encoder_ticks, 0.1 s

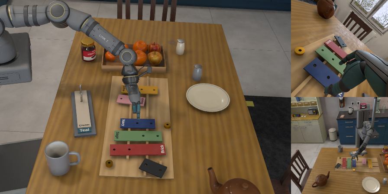R joints 4 78 -47 52 12 46 84, 567 -336 77, 14 -3 -99, -20 -98 1, 44, tips 12 1 105, 13 78 105, 5 37 62. Torso joints 562. Base. Camera 278 -1339 1027, 23 73 -64, 96 -26 5
2099,2937,1514,2638,2186,2573,3001,44,12,1,105,13,78,105,5,37,62,562,0,0,2048

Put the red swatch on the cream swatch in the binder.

2100,2937,1514,2637,2186,2574,3001,44,12,1,105,13,77,105,5,37,63,562,-11,-46,2049
